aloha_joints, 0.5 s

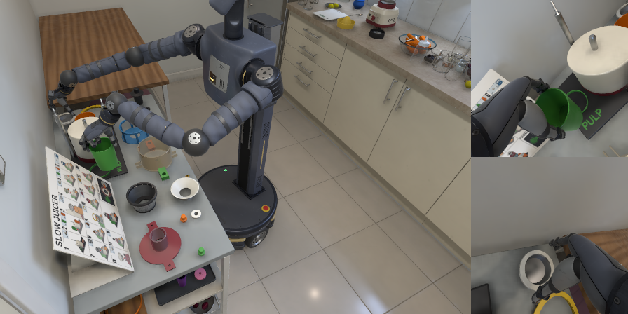R joints 55 49 -51 51 33 -65 62, 641 -585 808, 0 0 -100, 54 -84 0, 96, tips 15 -12 123, 24 105 124, 6 106 125, -10 40 66, -22 39 59. L joints 68 3 -67 76 40 -75 38, 609 -104 910, -1 0 -100, -89 45 1, 80, tips 15 1 125, 24 -94 126, 6 -93 125, -10 -42 56, -22 -42 51. Torso joints 658. Base. Camera 775 887 1718, -47 -54 -69, -78 63 4
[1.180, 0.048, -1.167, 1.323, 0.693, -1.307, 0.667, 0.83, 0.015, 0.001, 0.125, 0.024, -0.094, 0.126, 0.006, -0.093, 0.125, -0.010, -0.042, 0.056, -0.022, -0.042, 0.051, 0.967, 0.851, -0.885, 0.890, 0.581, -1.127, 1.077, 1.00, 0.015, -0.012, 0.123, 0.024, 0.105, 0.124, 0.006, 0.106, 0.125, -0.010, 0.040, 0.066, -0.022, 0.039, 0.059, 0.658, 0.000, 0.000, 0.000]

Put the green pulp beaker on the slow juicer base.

[1.255, -0.093, -1.296, 1.044, 0.754, -1.136, 0.675, 0.68, 0.015, -0.020, 0.126, 0.023, -0.082, 0.126, 0.006, -0.081, 0.124, -0.011, -0.043, 0.056, -0.022, -0.042, 0.051, 0.966, 0.852, -0.884, 0.892, 0.582, -1.127, 1.077, 1.00, 0.015, -0.012, 0.123, 0.024, 0.105, 0.124, 0.006, 0.106, 0.125, -0.010, 0.041, 0.065, -0.021, 0.039, 0.059, 0.659, 0.000, 0.000, 0.000]
